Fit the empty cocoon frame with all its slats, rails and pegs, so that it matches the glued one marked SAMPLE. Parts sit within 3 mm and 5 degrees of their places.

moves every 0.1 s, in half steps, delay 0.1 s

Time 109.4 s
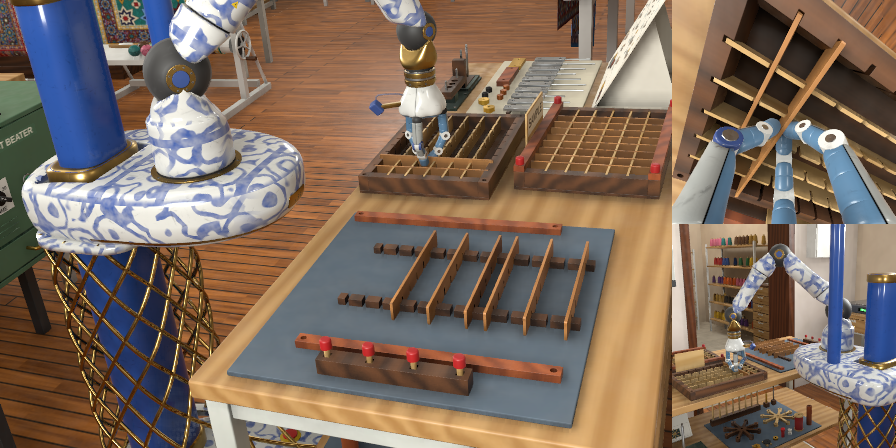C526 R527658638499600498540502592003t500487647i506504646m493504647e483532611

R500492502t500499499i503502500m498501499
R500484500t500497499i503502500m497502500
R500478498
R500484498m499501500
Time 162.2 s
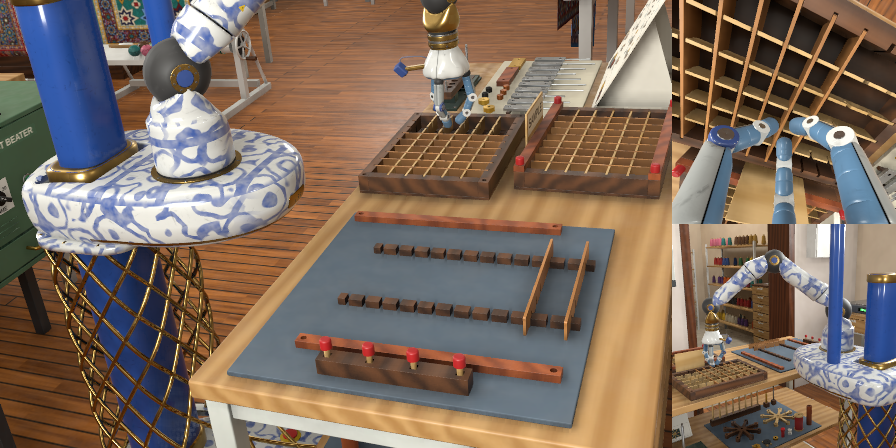C526 R543647654502600498555500584015t500485647i513508647m486508647e485538621

R512500383500534502500
R512498383500534500500
R512498385500534500500
R514500382500534500500
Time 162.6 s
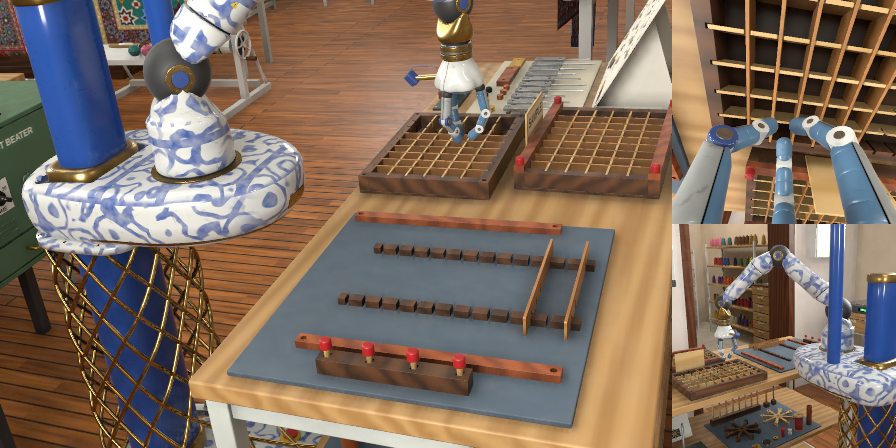C526 R545647630501600499574500567016t500484647i513508647m486508647e485533609

R514500382500534502500
R512500385500534500500
R512500383500536500500
R512500383500536500500
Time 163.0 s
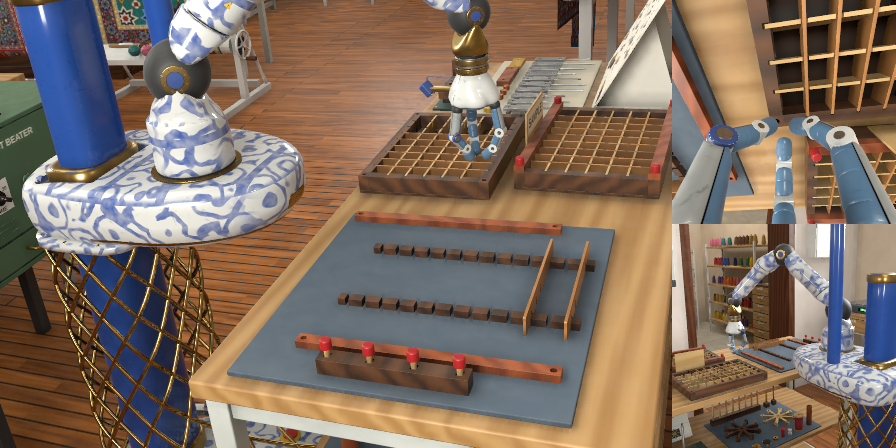C526 R548647605501600499588500547016t500484647i513508647m486508647e485531599

R512498383500534500500
R512498385500534500500
R512500385500534500500
R512500383500534500500
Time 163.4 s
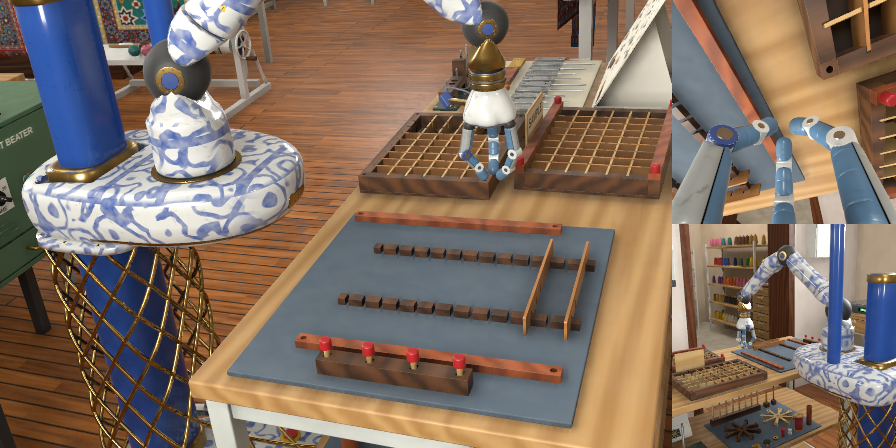C526 R551647581500600499597500523016t500484647i513508647m486508647e486532588

R512500385498534500500
R512498385498534500500
R512500385500534500500
R512500383500534498500
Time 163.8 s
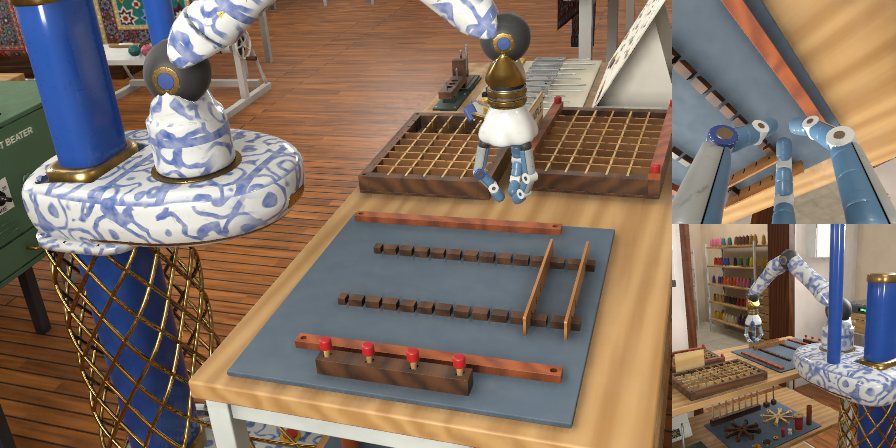C526 R553647557499600499600501498016t500484647i513508647m486508647e489537578

R512500383500536498500
R512502385500534500500
R511508393500532500500
R510516407498528498500
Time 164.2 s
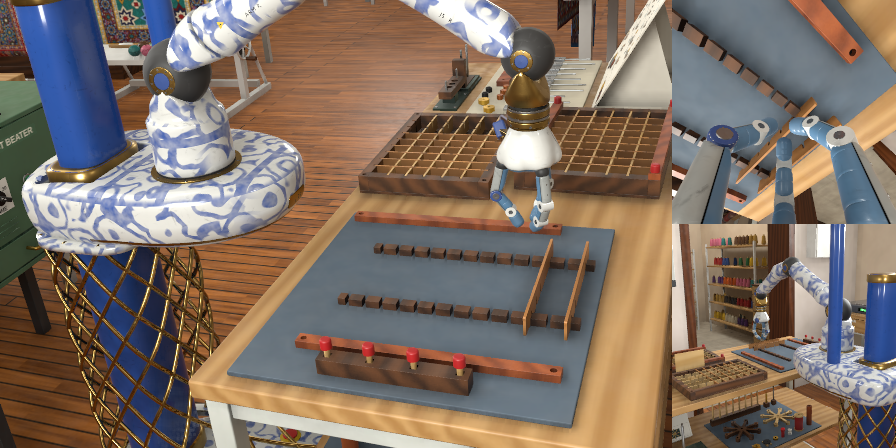C526 R556647532499600500596501473016t500484647i513508647m486508647e491545567

R508526433498520498500
R504534457500512498500
R502524480
hold
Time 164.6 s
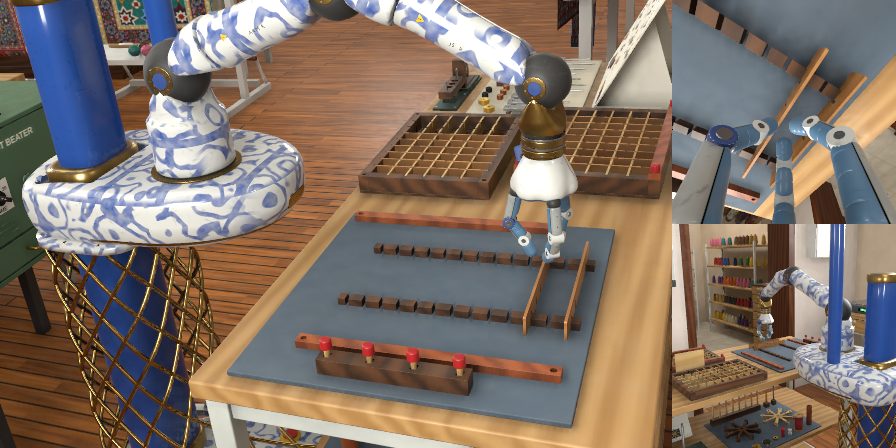C526 R557653519499600501592501461016t500484647i513508647m486508647e494556559

R500500502
R500500502498500500500
hold
hold
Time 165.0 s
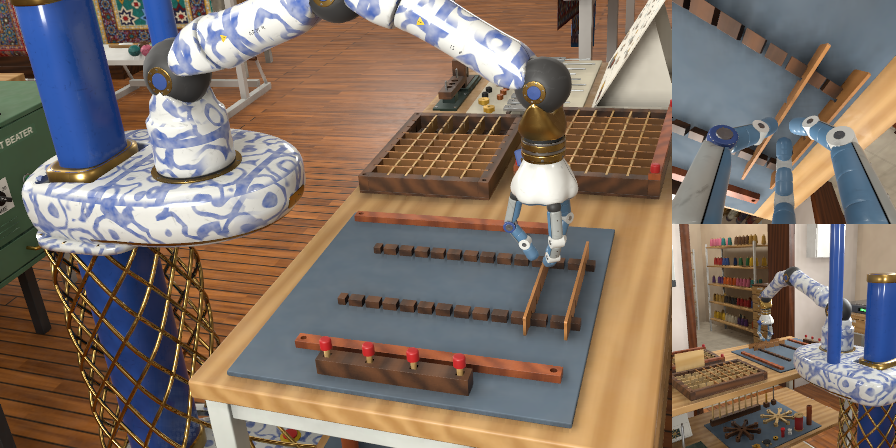C526 R557654519499600500592500461016t500484647i513508647m486508647e494557559

R500514498
R500528498
R500534500
R500528500502500498500
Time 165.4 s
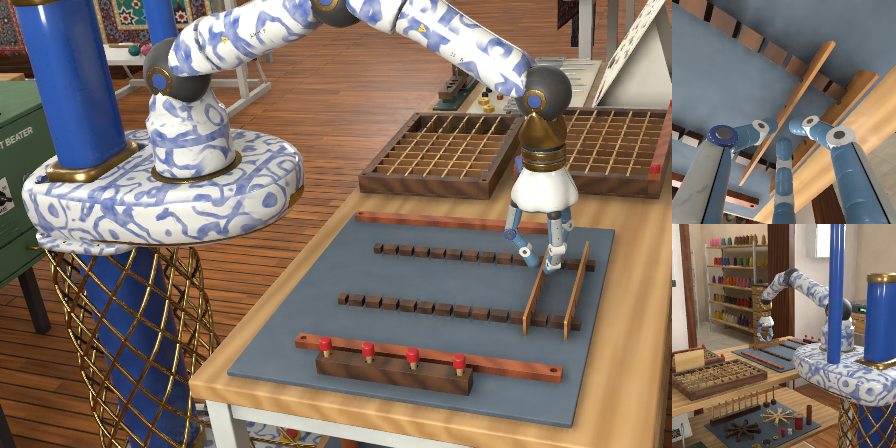C526 R557658519499600500592500461016t500484647i513508647m486508647e495559558

R500518500
R500508500500500500500
R500500502
Rt500503500i497499500m502498500
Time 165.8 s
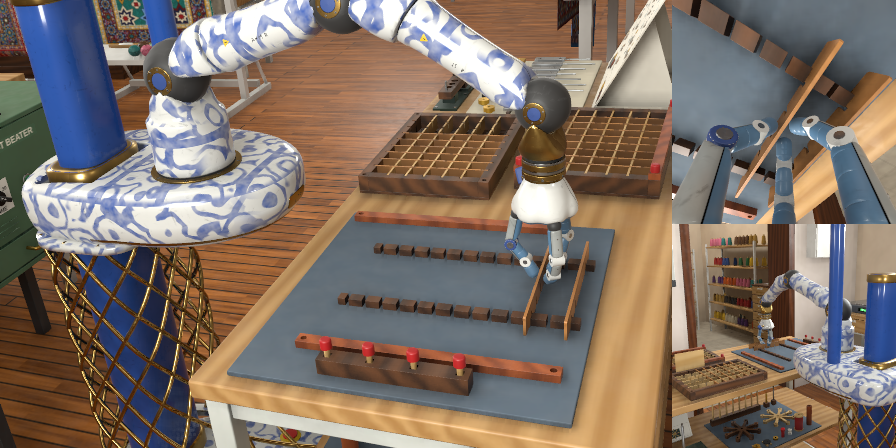C526 R557661519500600500592500460016t500484647i513508647m486508647e495561558

Rt500505500i496497500m504497500
Rt500505500i495497500m504497500
Rt500505500i495497500m505497500
Rt500500499i497498500m505497500
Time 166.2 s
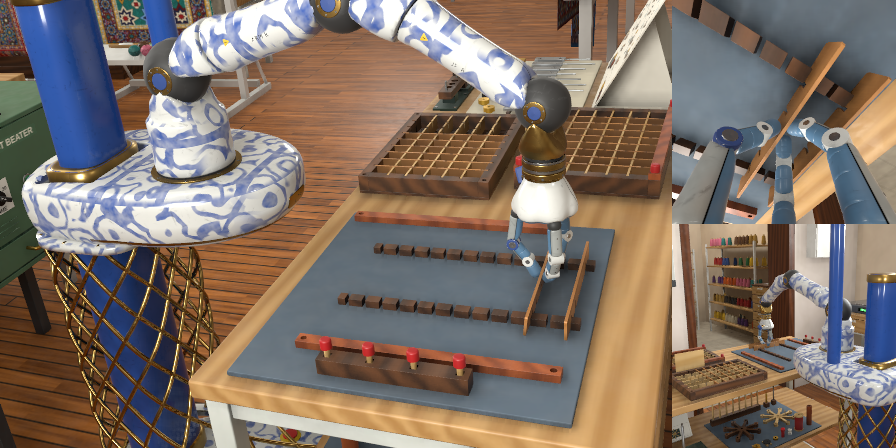C526 R557660519500600500592500460007t500488647i509506647m490506647e495560558

Rt500500499i500500499m505497499
Rt500502499i498498499m502498499
Rt500509497i491494495m508495495
Rt500515493i483490489m515491489
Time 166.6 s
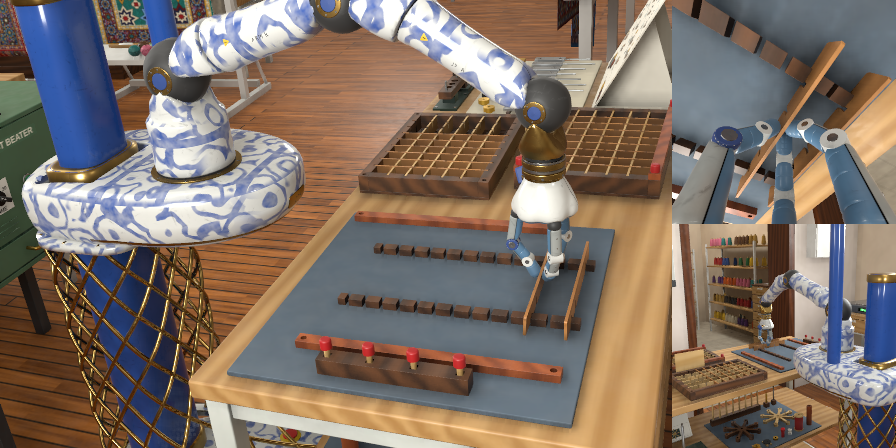C526 R557660519500600500592500461003t500488647i507505647m493505647e495560558

Rt500518491i480488486m520488485
Ri481488486
Rm518489486
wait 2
R500476500
